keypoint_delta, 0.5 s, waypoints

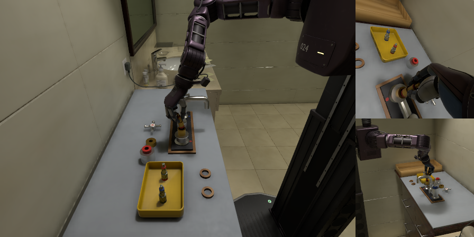R -6 366 570, 20 98 9, -89 22 -41, 8, tips 13 29 105, 20 49 106, 6 50 105, -8 35 51, -18 34 46. Base. Camera 1321, -2 54 84, 100 3 0

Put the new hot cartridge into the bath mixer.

R503506504489504489502500495t500506498i499496499m500497499r500500500l500499501 B500500500
